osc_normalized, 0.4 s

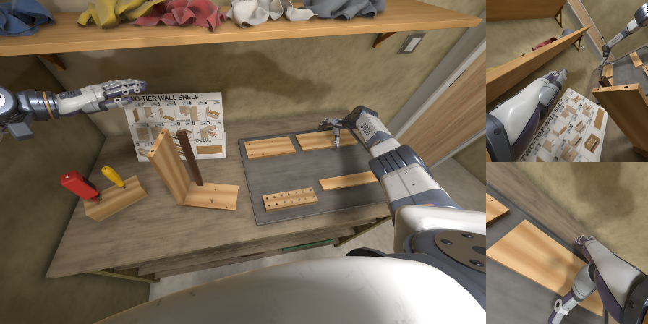R 645 -595 43, -4 0 -100, 100 -6 -4, 96, tips 15 -36 106, 21 130 107, 4 130 108, -13 131 104, -30 124 84. L 594 204 352, 21 -48 -85, -35 78 -52, 30, tips 55 -104 75, 27 -144 97, 4 -153 102, -18 -145 97, -40 -123 85. Base. Head -14 52. Camera 122 -18 666, 60 -15 -79, -24 -97 0

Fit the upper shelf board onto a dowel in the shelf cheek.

[-0.003, -0.001, -0.102, 0.000, 0.000, 0.000, -1.00, 0.000, 0.000, 0.000, 0.000, 0.000, 0.000, 0.000, 0.000, 0.000, 0.000, 0.000, 0.000, 0.000, 0.000, 0.000, 0.000, 0.000, 0.000, 0.000, 0.000, 0.000, 0.39, 0.000, 0.000, 0.000, 0.000, 0.000, 0.000, 0.000, 0.000, 0.000, 0.000, 0.000, 0.000, 0.000, 0.000, 0.000, 0.000, 0.000, 0.000, 0.000, 0.000]
